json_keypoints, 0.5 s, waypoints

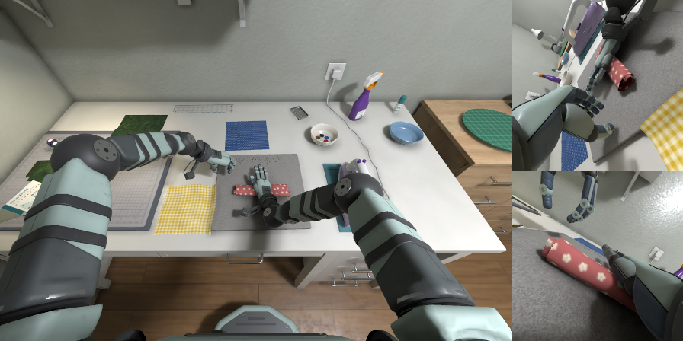R 594 10 105, 46 36 -81, 88 -10 46, 25, tips 47 87 63, 23 120 81, 4 129 86, -15 122 81. L 617 123 187, 16 2 -99, -16 99 0, 30, tips 13 -18 104, 18 -60 105, 3 -61 105, -11 -62 102. Base. Head 0 52. Camera 131 1 817, 61 0 -79, 0 -100 0
{"right": {"points": [539.0, -34.1, 201.9, 574.2, 11.9, 94.4, 614.0, 7.4, 114.9], "thumb": [46.8, 86.9, 62.7], "index": [22.8, 120.0, 81.3], "middle": [3.8, 129.1, 85.6], "ring": [-14.6, 121.6, 81.4]}, "left": {"points": [597.5, 120.3, 305.9, 612.7, 147.5, 187.3, 620.8, 98.5, 187.5], "thumb": [12.7, -18.1, 104.2], "index": [17.5, -60.2, 105.1], "middle": [3.2, -60.6, 105.0], "ring": [-10.8, -61.7, 102.5]}, "base": [0.0, 0.0, 0.000], "head": [0.001, 0.907]}

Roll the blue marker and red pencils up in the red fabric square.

{"right": {"points": [552.5, -33.4, 201.5, 588.0, 12.2, 93.9, 627.7, 7.4, 114.4], "thumb": [47.1, 87.2, 62.4], "index": [22.9, 120.0, 81.3], "middle": [3.8, 129.3, 85.2], "ring": [-14.6, 121.9, 81.0]}, "left": {"points": [597.4, 120.4, 305.9, 612.6, 147.8, 187.3, 620.7, 98.3, 187.5], "thumb": [12.8, -17.9, 104.2], "index": [17.6, -60.1, 105.1], "middle": [3.2, -60.5, 105.1], "ring": [-10.8, -61.6, 102.5]}}
